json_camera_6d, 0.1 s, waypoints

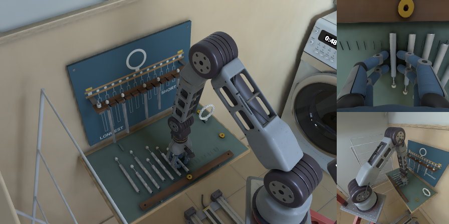R 49 211 1408, 1 70 71, -82 42 -40, 17, tips 18 -17 147, 18 17 146, -18 18 146, -18 -17 146. Base. Camera 1165, -1 -70 -71
{"arm": {"position": [0.049, 0.211, 1.408], "rotation": [0.578, 0.581, -0.573, -0.816, 0.417, -0.401], "gripper": 0.017, "thumb": [0.018, -0.017, 0.147], "index": [0.018, 0.017, 0.146], "middle": [-0.018, 0.018, 0.146], "ring": [-0.018, -0.017, 0.146]}, "base": [0.000, 0.000, 0.000]}

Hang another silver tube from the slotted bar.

{"arm": {"position": [0.049, 0.212, 1.410], "rotation": [0.574, 0.588, -0.571, -0.819, 0.415, -0.396], "gripper": 0.020, "thumb": [0.018, -0.019, 0.147], "index": [0.018, 0.018, 0.147], "middle": [-0.018, 0.017, 0.146], "ring": [-0.018, -0.017, 0.146]}, "base": [0.000, 0.000, 0.000]}
